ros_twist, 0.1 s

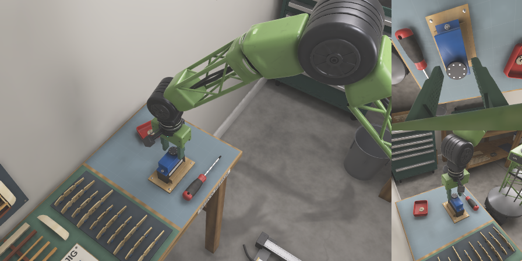R 911 -27 954, 0 0 -100, 97 -23 0, 48. Base. Camera 599 541 1886, 24 -57 -79, -93 -37 -1

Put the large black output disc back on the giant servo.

twist: {linear: {x: 0.000, y: 0.000, z: 0.063}, angular: {x: 0.00, y: 0.00, z: 0.00}}
gripper: {position: 0.059}
cmd_vel: {linear: {x: 0.000, y: 0.000}, angular: {z: 0.00}}
